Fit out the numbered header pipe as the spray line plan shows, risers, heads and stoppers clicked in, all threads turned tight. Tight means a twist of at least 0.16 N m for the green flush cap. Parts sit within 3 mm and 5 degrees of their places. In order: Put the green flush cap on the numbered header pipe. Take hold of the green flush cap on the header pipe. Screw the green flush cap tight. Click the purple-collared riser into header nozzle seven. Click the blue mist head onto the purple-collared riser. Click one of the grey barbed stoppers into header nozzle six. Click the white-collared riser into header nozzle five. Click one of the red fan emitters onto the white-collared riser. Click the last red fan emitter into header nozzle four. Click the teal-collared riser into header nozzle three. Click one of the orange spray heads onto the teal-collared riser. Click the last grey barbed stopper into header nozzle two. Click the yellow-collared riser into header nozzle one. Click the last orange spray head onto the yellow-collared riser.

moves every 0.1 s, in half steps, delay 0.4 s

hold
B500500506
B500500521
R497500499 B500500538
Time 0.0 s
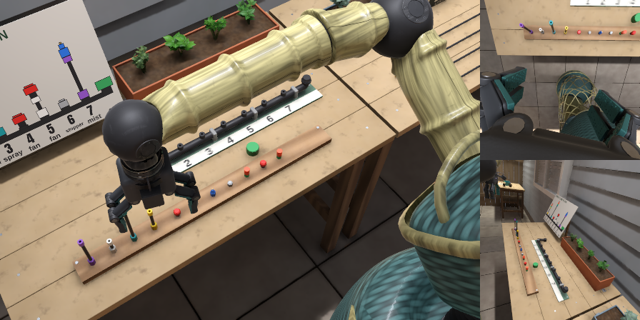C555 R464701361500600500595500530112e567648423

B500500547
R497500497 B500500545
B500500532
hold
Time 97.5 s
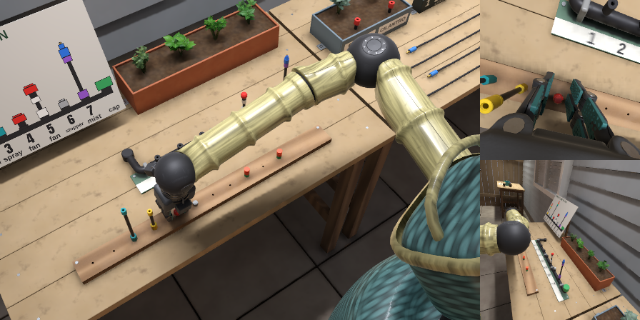C555 R459778407486597521583500556033e571699452

R501502502500500500468
hold
hold
hold
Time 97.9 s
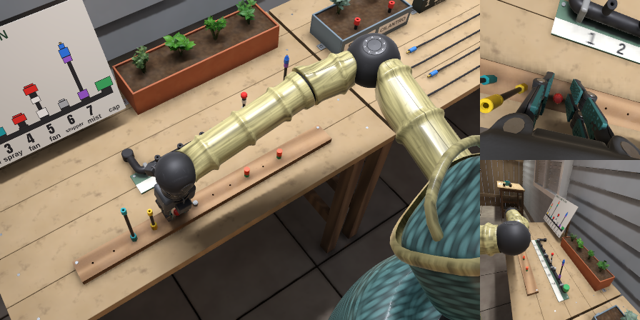C555 R459778407486597521583500556033e571699452

hold
hold
R499486498
R500474500
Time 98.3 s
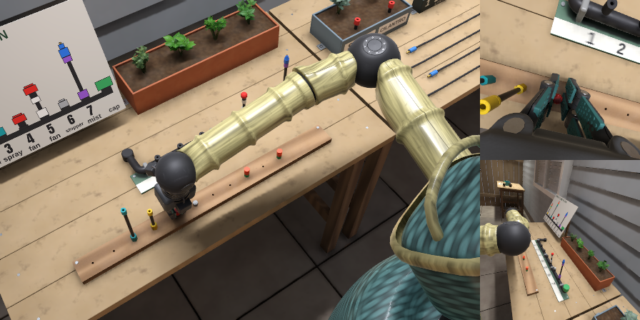C555 R459778408486597521583500556015e571699452

R505464511
R512460524
R519462547
R527468567e552492517
R535472583
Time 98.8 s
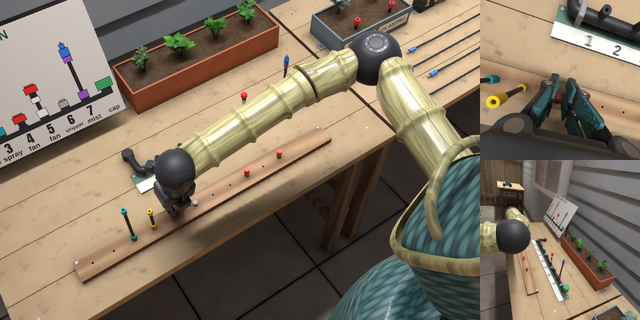C555 R459775408486597521583500556015e572697452

R539474592
R540474594
R541472596e569492514
R543472598e567500513
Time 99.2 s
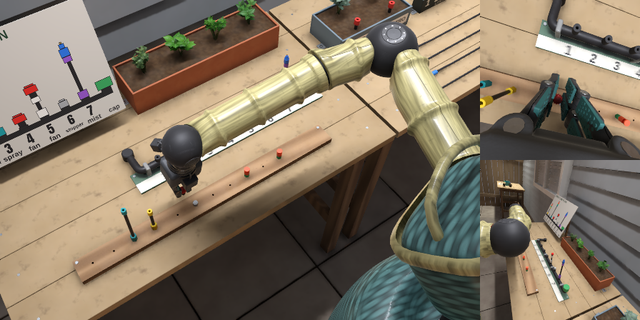C555 R464767419486597521583500556015e580693454

R543474598
R541476596
R540480594
R538488589
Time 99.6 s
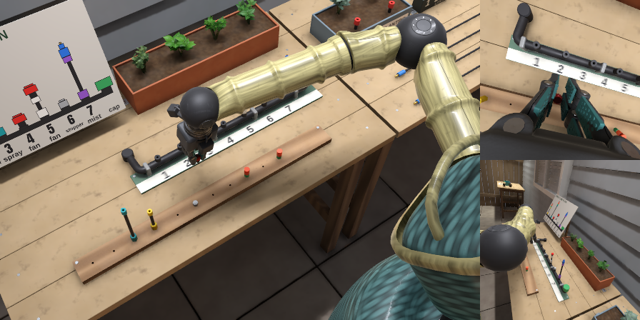C555 R473761440486597521583500556015e595691458

R534496582
R527510565
R519522548e522520504
R510532526e509522503
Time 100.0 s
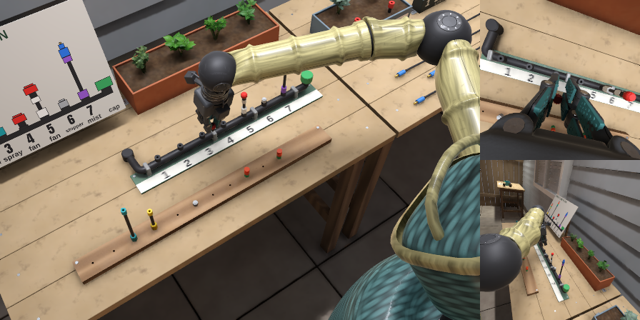C555 R481757461486597521583500556015e608691460

R505532509e505518503
R500520500
R499506498
hold
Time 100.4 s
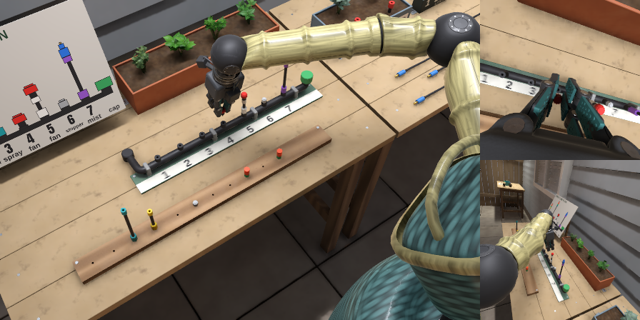C555 R487760474486597521583500556015e615693461

hold
R499508498
R497518499
R496520499
R497516499
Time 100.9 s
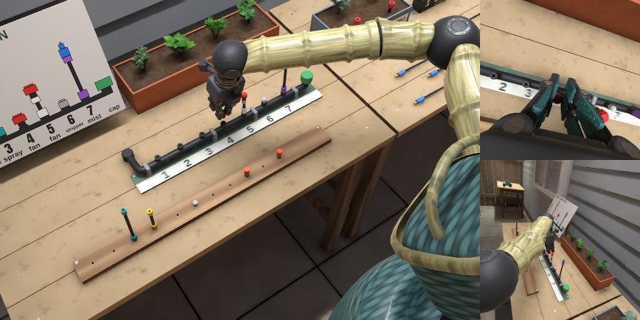C555 R487763474486597521583500556015e615695461

R499512498
R499510498
R502510499
R502510499
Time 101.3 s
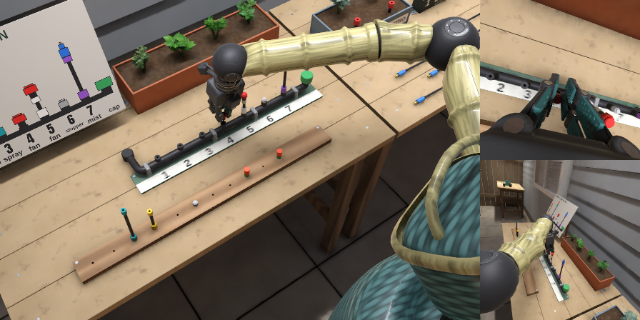C555 R487766474486597521583500556015e614696461

R500508500
R500506500
hold
hold
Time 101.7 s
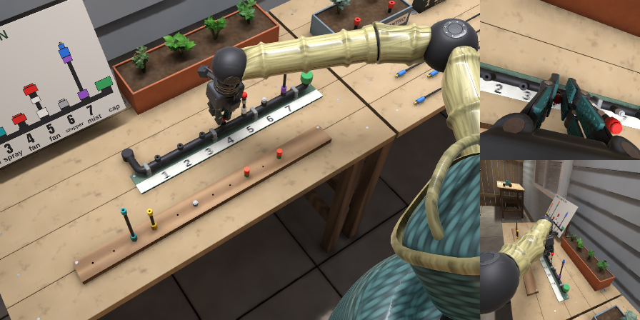C555 R487769474486597521583500556015e614697461

R500508500
R498516501
R499522503
R499526503
hold
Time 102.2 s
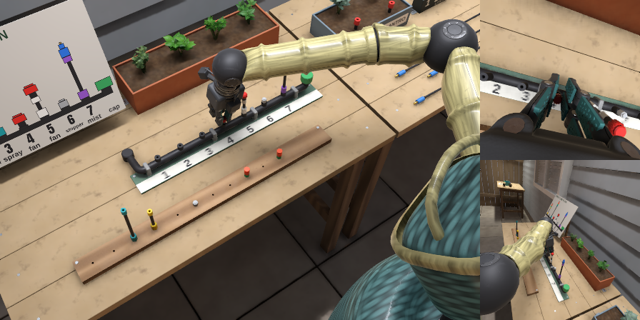C555 R487770474486597521583500556015e614698461

R499522503
R500514500
R500506500
R502500499
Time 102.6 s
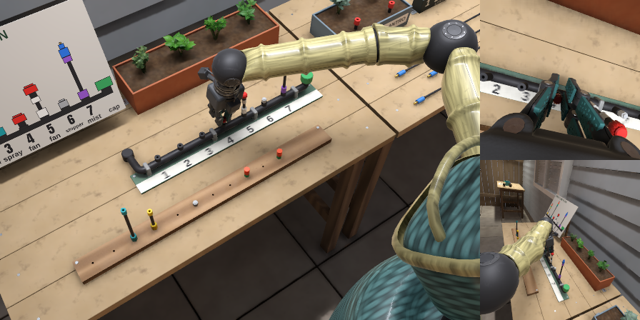C555 R487770474486597521583500556015e614698461

R502494499
hold
hold
R500494500500500500517
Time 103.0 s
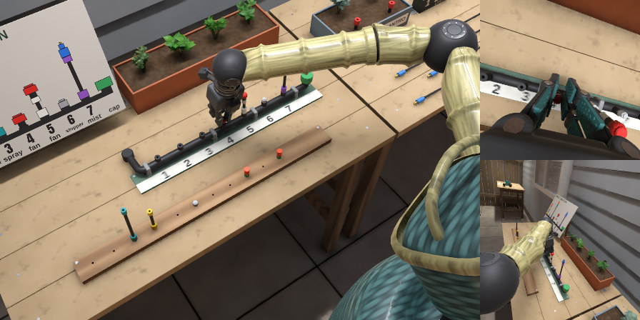C555 R487770474486597521583500556015e614698461

hold
hold
R499500498
R499490498e500500500
R497472497e502494499
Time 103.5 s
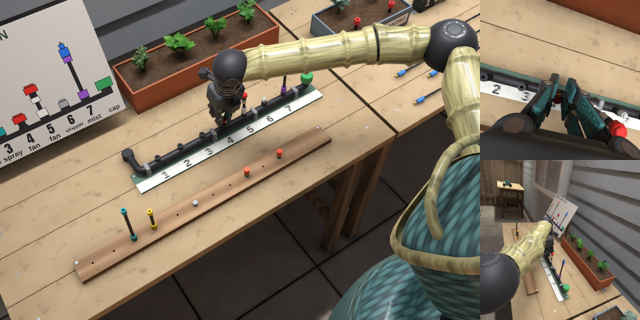C555 R487770474486597521583500555022e614698461

R491458486
R480454469
R465458448
R456462432
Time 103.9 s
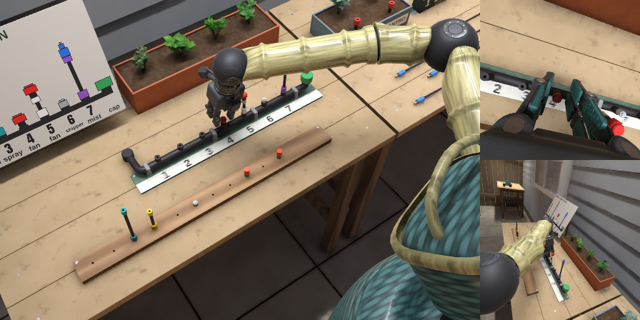C555 R487769474486597521583500555032e615697461

R450466421e447478491
R446464414e440480489
R446464414e440478488
R444464415e432476484
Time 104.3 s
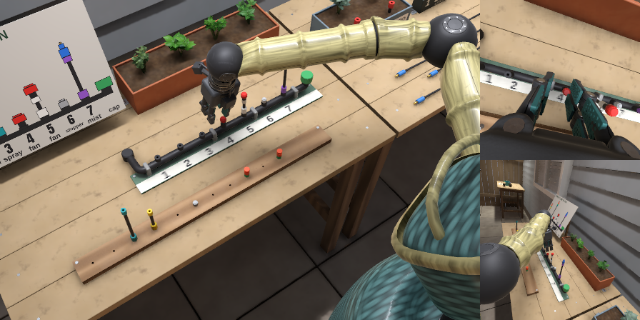C555 R483760468485597521583500556032e611693460

R444466415e431478482
R446466414
R446464414
R443464413
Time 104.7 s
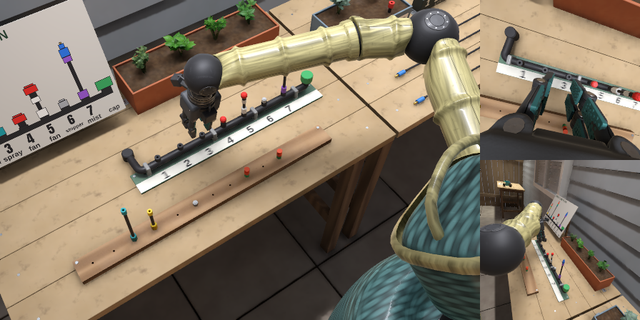C555 R472752450486597521583500555032e599688458

R443466413
R443470413e427484468
R445474412
R445480412
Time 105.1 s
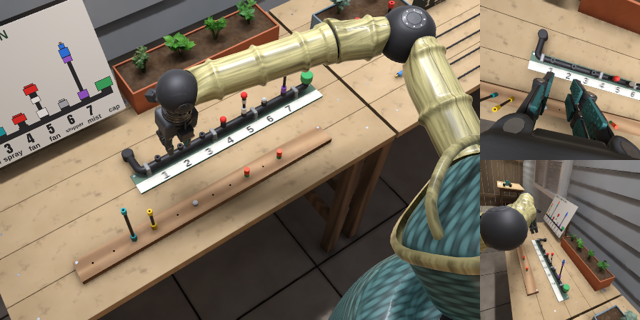C555 R460745432486597521583500555032e584682453

R446486414
R448494420
R456506432
R466518446
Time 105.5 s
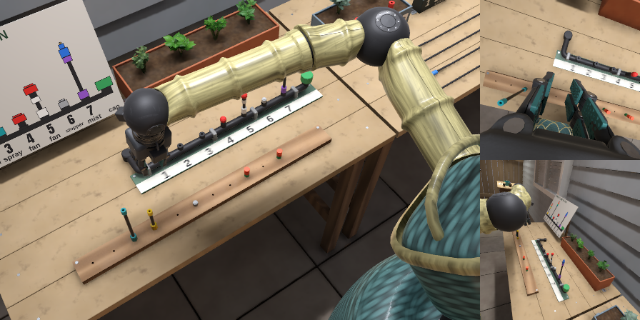C555 R448738413486597521583500555032e568677446

R478530463
R488542481e480528496
R496544493
R500536500
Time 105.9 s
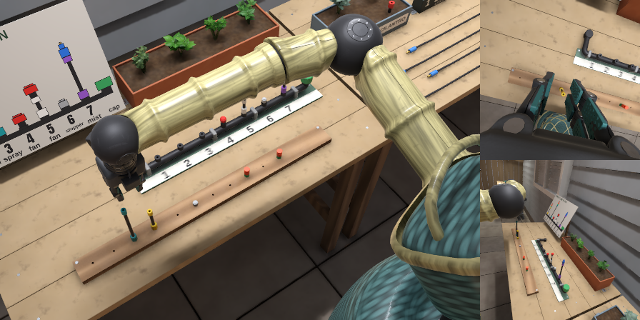C555 R438737396486597521583500555032e553675437

R501520502
R500508500
hold
hold
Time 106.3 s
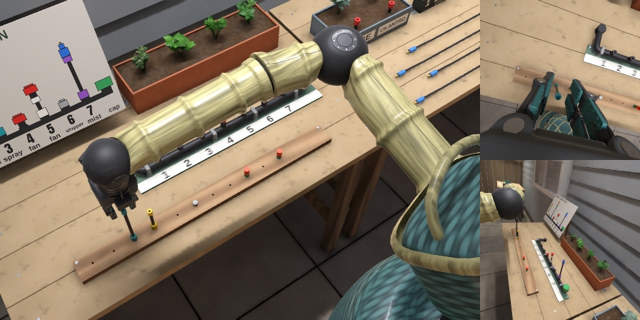C555 R434745391486597521583500555032e548679435

R503498501
R503498501500500500468
hold
R499500498
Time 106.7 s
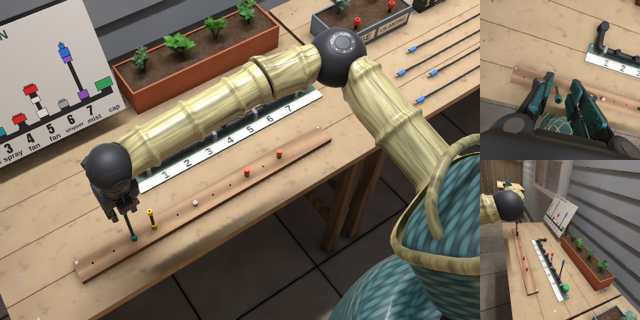C555 R434748391486597521583500555032e548681436

hold
hold
hold
R500494500
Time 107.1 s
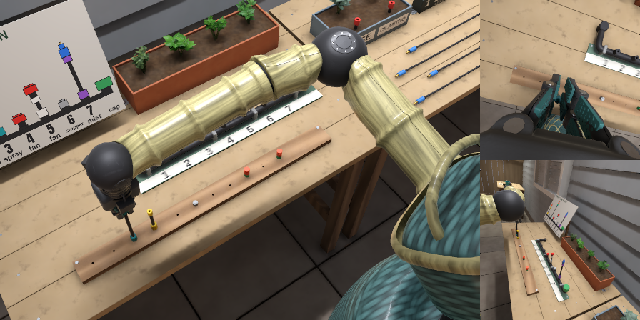C555 R435748391486597521583500555011e548681436

R500482500
R495470506
R488462516
R477462534
R465466555
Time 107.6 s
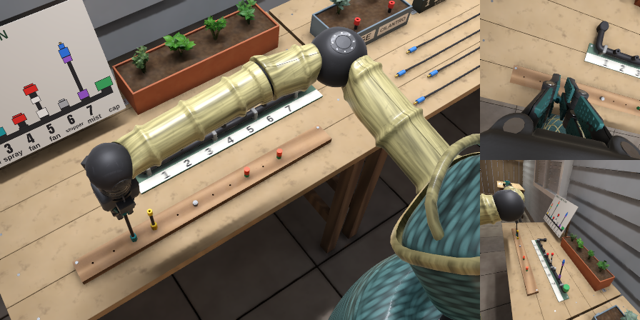C555 R434747391486597521583500555011e548680436

R465470568
R478476572
R502476575
R530472581e547498529
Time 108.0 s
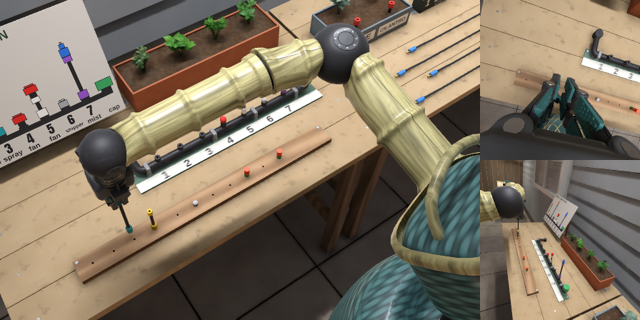C555 R432740394486597521583500556011e548677435

R551472583e564496538
R567474580e576494541
R573474573
R578474570
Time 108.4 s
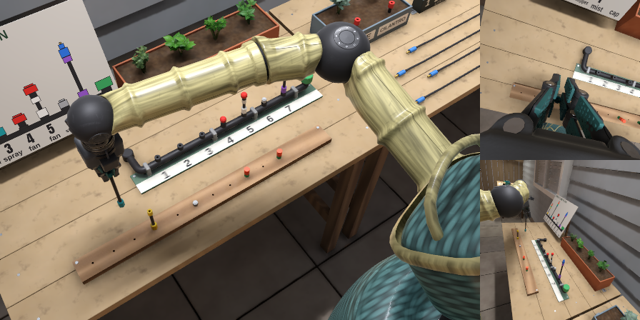C555 R427734410486597521583500555011e550677436

R580476569
R582478573
R578480576e582502529
R574482577
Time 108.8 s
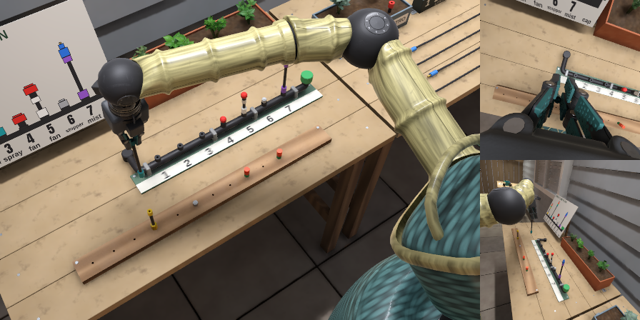C555 R440729427485597521583500556011e566675444

R566488578
R556494577
R543504570
R531518557
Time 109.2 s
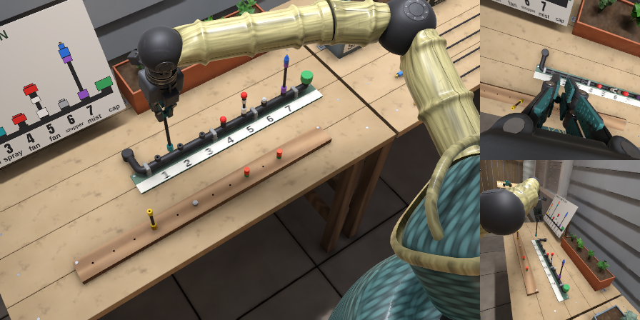C555 R457724443485597521583500556011e584674451

R520528538
R510532518
R504524505
R500512500
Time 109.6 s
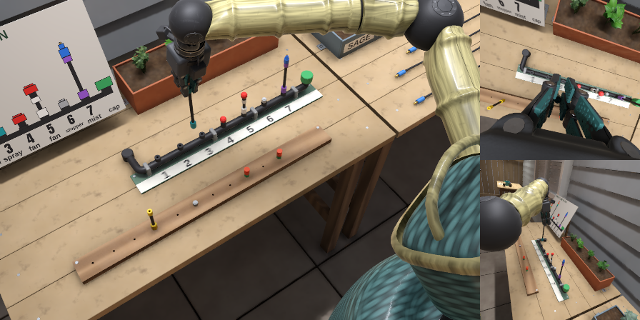C555 R470722459486597521583500556011e598675455

hold
hold
hold
R498512501
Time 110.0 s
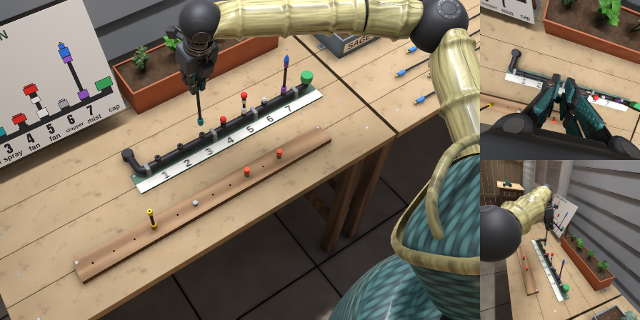C555 R472728464486597521583500556011e601679456

R498524501e499518504
R500530500e502522506
R503526501
R502520499
R500516500
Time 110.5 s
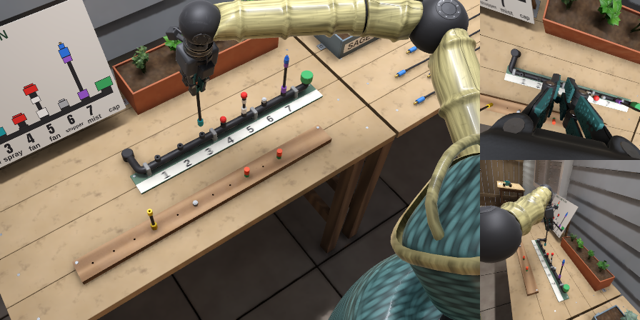C555 R472730464486597521583500555011e601679456

R500514500
R500512500
R500510500
R500510500
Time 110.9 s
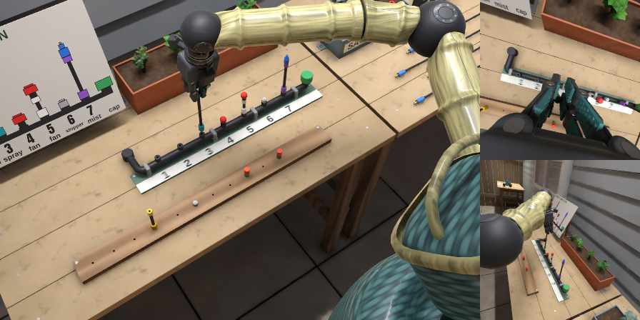C555 R473735465486597521583500555011e601683457

R500508500
R499506498
hold
hold
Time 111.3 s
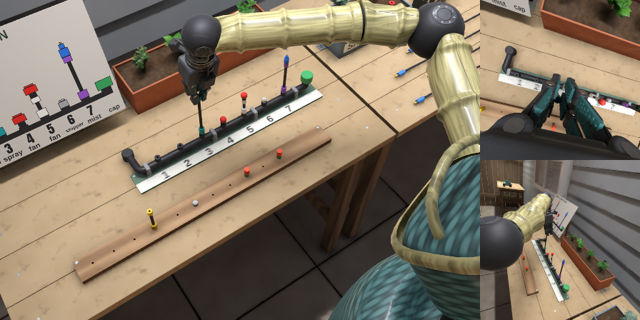C555 R473738465486597521583500555011e601684458

hold
R500508500
R500516500
R499520503
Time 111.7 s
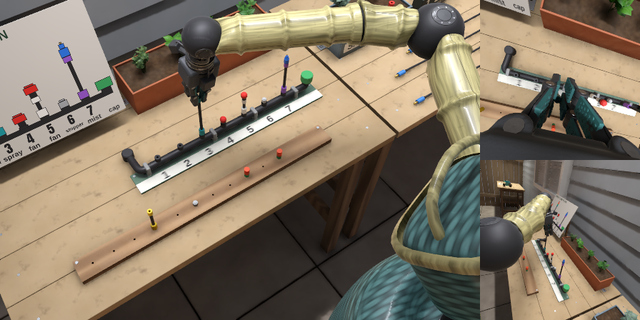C555 R473739465486597521583500555011e601684458

R499526503
hold
R499522503
R499514503
R501504502
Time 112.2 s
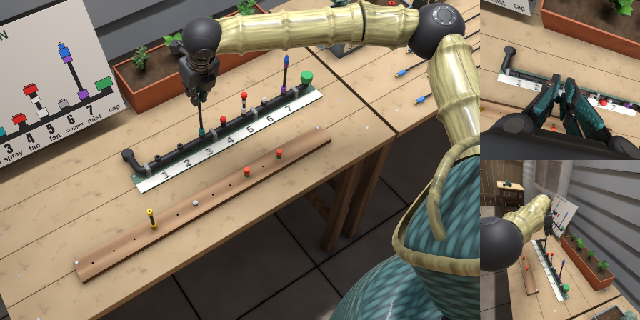C555 R473739465486597521583500555011e601684458

R500498500
R500494500
R500492500
hold
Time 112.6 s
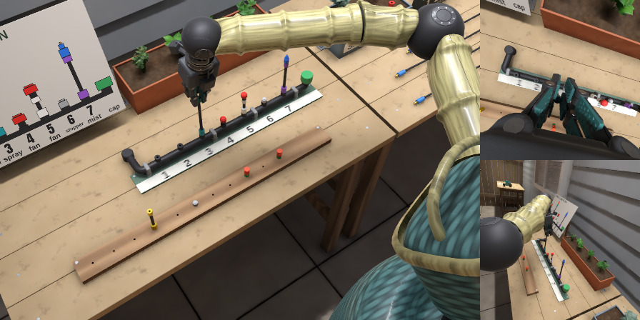C555 R473739465486597521583500555011e601684458

hold
R500492500502500499521
hold
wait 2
R502492499
